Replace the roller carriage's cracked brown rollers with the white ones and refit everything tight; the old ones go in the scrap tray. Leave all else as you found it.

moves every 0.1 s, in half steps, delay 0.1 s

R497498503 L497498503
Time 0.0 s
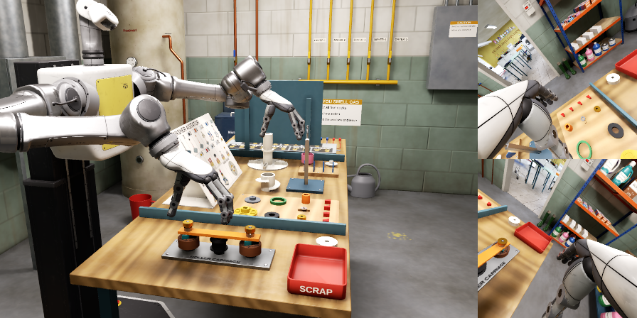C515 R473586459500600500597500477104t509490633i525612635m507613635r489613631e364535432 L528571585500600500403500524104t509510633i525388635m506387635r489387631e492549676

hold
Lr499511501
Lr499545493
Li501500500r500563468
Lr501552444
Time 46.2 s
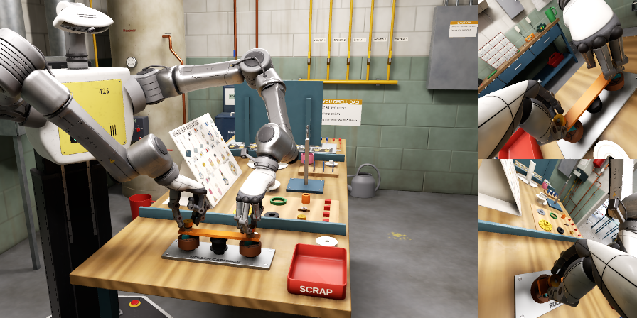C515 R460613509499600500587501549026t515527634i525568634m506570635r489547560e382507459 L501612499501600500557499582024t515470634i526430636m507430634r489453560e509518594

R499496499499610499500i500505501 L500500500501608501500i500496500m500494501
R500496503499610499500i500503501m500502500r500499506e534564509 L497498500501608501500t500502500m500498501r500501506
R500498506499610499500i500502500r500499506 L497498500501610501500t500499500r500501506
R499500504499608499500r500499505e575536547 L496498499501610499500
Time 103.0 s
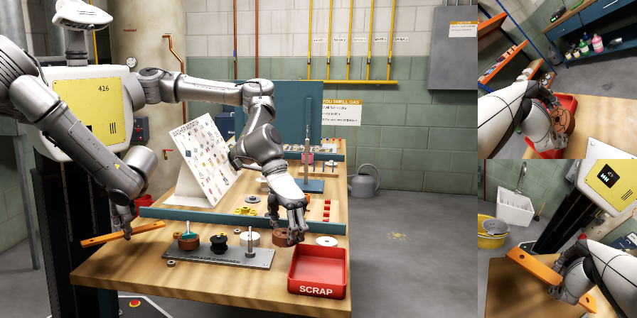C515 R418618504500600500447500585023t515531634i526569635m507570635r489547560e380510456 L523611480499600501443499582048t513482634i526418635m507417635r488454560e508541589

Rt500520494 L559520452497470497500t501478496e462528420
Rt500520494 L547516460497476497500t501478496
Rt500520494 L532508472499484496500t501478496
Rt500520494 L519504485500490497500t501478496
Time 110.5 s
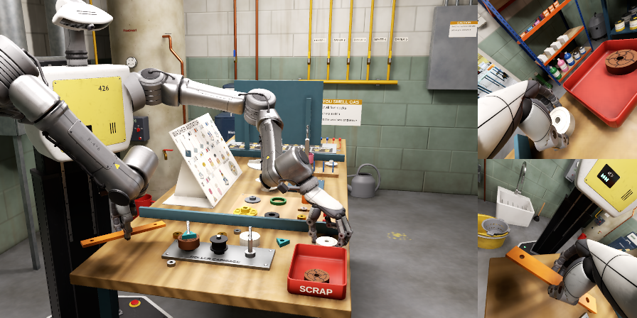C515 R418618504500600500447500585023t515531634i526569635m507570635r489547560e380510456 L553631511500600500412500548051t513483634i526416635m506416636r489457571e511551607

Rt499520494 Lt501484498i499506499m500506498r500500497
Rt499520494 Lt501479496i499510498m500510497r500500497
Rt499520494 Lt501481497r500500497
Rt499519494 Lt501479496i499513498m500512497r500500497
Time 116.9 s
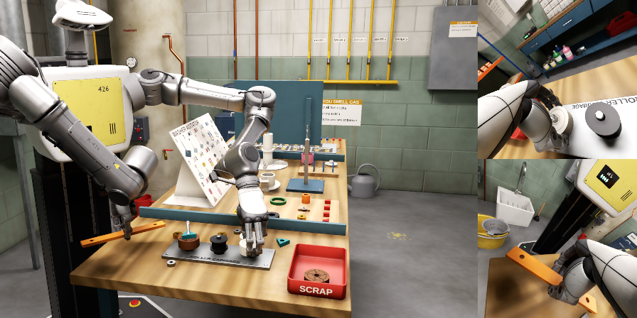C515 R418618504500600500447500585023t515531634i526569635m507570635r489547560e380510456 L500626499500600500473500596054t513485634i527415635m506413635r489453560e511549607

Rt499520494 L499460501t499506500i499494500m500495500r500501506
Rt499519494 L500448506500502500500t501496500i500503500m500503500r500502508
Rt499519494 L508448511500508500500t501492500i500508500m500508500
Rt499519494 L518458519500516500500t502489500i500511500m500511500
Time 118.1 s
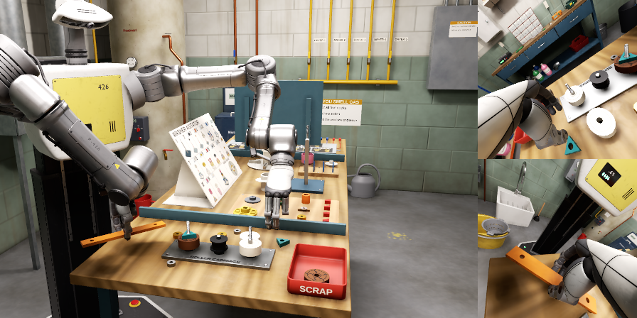C515 R418618504500600500447500585023t515531634i526569635m506570635r489547560e380510456 L519615514500600500519500598040t514477634i525420635m506420635r489457571e513523616

Rt499519494 L524514527501524501500
Rt499519494 L512524519501516501500i500499500m500499500
Rt499519494 L503526509
Rt499519494 L499522501501502499500
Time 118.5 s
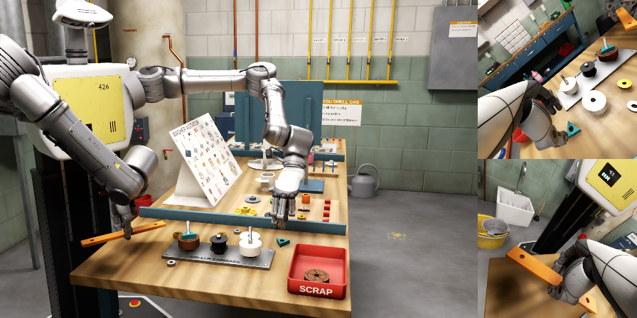C515 R418618504500600500447500585023t515531634i526569635m506570635r489547560e380510456 L524619519499600499534501594043t514479634i525420635m507420635r489457572e513529618

Rt499519494 L497510500
Rt498519494
Rt498519494
Rt498519494
Rt498519494
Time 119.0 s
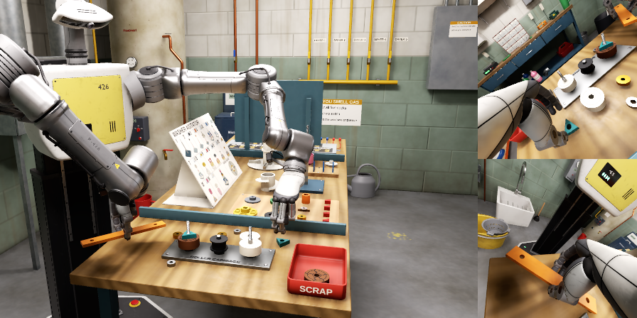C515 R418618504500600500447500585023t515531634i526569635m506570635r489547560e380510456 L524621519500600500534500594043t514479634i526420635m507420635r489457572e513531618

Rt498519494
Rt498519494
Rt498519494
Rt498519494 L496500501
Rt498519494i499489496 L497508500
Rt498519494 L497520500t500499500i500501500m500501500
Rt498519494 L497536500t501495500i500505500m500505500
Rt498520494 L496546499t501492500i500508500m500508500
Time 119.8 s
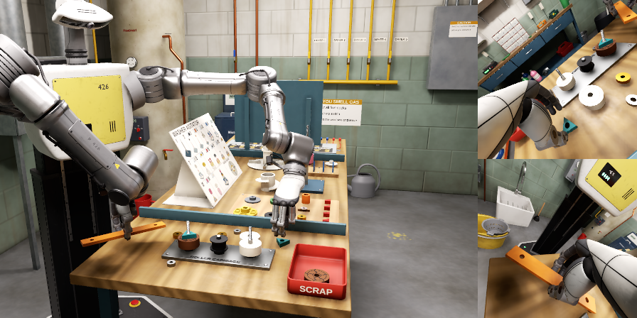C515 R418618504500600500447500585023t515530634i526569635m506570635r489547560e380510456 L524624519500600500534500594042t514478634i525420635m507420635r489457572e513532617

Rt498520494 L497542500t502490500i500510500m500510500
Rt498520494 L497526500t502490500i500510500m500510500
Rt498520494 L496512501t500498500i500502500m500502500r500500499
Rt498520494 Lt500494499i499502499m500502499r500500497
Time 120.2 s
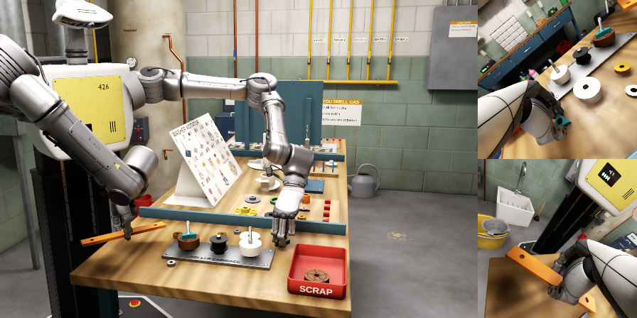C515 R418618504500600500447500585023t515531634i526569635m506570635r489547560e380510456 L524632519500600500534500594021t515468634i526431636m507431635r489457572e513538615

Rt498520494 Lt501491497i499503498m500503498
Rt498520494 Lt500491497r500500497
Rt498520494 Lt501490498i499506499m500505499r500500497
Rt498520494 Lt500491498r500500497
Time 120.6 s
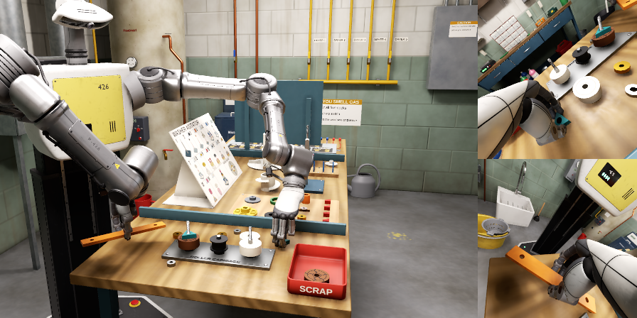C515 R418618504500600500447500585023t515531634i526569635m506570635r489547560e380510456 L524632519500600500534500594020t516467633i525431635m507431635r489457568e513538615

Rt498520494 Lt500491498r500500497
Rt498520494 Lt500491497r500499497
Rt498520494 L497496500t501491497r500499497
Rt498520494 L497488500t500491497r500499497
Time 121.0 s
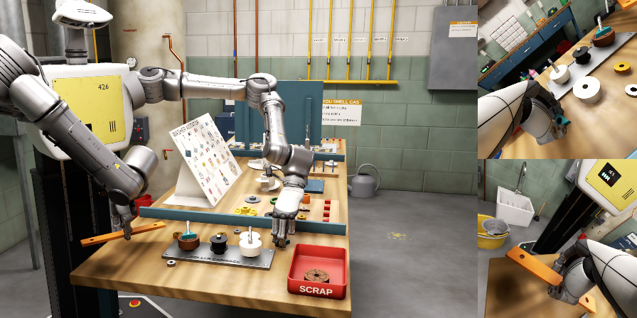C515 R418618504500600500447500585023t515531634i526569635m506570635r489547560e380510456 L524632519500600500534500594019t516467634i525431635m507432635r489456564e513538615

Rt498520494 L497476500t500491498
Rt498520494m500492497 L494458497500502500500e500478500
Rt498520494 L487444493500504500500t500491498r500499499e501470496
Rt498520494 L479436484500510500500e502470487
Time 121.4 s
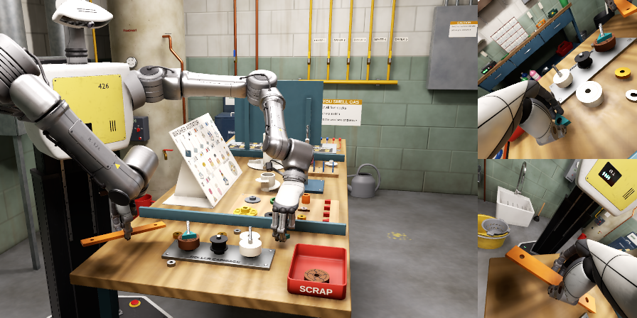C515 R418618504499600500447500585023t515531634i526569635m506570635r489547560e380509456 L524626519500600500535500594019t516467634i525431635m507432635r489456562e513535616

Rt498520494 L468434472500514500500
Rt498520494 L456434457500522500500t501491498r500499499
Rt498520494 L440446446501528501500t501491498
Rt498520494 L435450441500530500500t501491498
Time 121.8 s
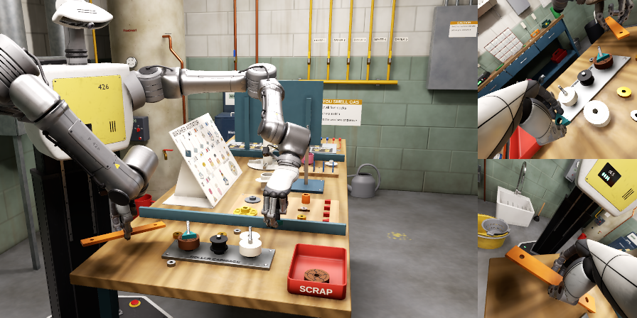C515 R418618504500600500447500585023t515530634i526569635m507570635r489547560e380510456 L516613512500600500547500588019t516467634i525432635m507432635r489454560e513529613

Rt498520494 L435454438500530500500t501491497e491496433
Rt498520494 L442458445500528500500t501491497e490496435
Rt498520494 L450466457500524500500t501491497e490498443
Rt498520494 L467476471500516500500t500491498
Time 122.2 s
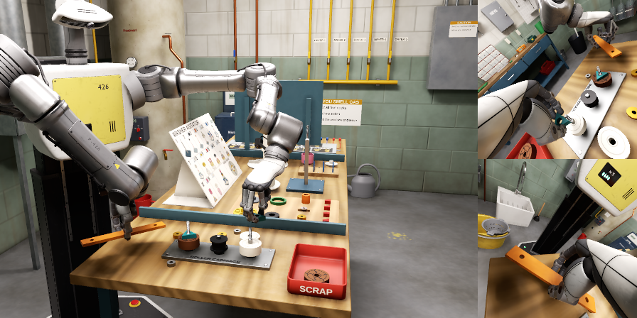C515 R418618503500600500447500585023t515530634i526569635m507570635r489547560e380510456 L504605500500600500564500577019t516467633i525431635m507432635r489454560e512528602

Rt498520494 L479484484500508500500
Rt498520494 L490492493500504500500
Rt498520494 Lt501491498
Rt498520494i498489497 Lt501491498
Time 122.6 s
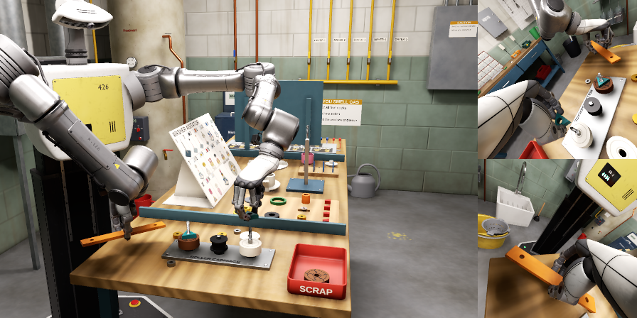C515 R418618504500600500447500585023t515530634i526569635m507570635r489547560e380510456 L500602497500600500569500573019t516467634i525431635m507432635r489454560e511527597

Rt498520494 Lt501491498
Rt498520494 Lt501491497
Rt498520494 Lt501491497
Rt498520494 Lt501491497
